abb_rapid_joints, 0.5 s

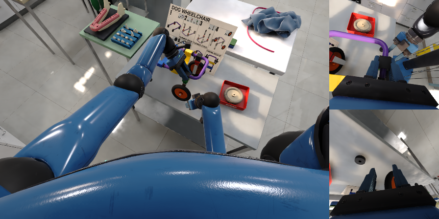R joints 1 -12 119 8 -83 -14, 447 -191 72, 40 13 -91, -24 97 3, 46. L joints -24 54 34 45 -102 87, 549 -162 198, -48 -54 -69, -82 56 14, 30. Torso joints 778. Base. Camera 90 -6 821, 41 -4 -91, -9 -100 0
T_ROB_R: MoveAbsJ [0.7,-12.0,118.5,7.6,-82.6,-13.9], vmax, fine, tool0;
T_ROB_R: g_MoveTo 46.4;
T_ROB_L: MoveAbsJ [-24.1,53.9,34.4,44.6,-101.7,87.4], vmax, fine, tool0;
T_ROB_L: g_MoveTo 29.8;
Set_torso [778.2];
Set_base [0.0,0.0,0.0];

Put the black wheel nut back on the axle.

T_ROB_R: MoveAbsJ [6.0,-0.1,107.9,3.0,-101.5,-65.7], vmax, fine, tool0;
T_ROB_R: g_MoveTo 49.4;
T_ROB_L: MoveAbsJ [-24.1,53.7,35.3,44.5,-102.0,87.7], vmax, fine, tool0;
T_ROB_L: g_MoveTo 0.0;
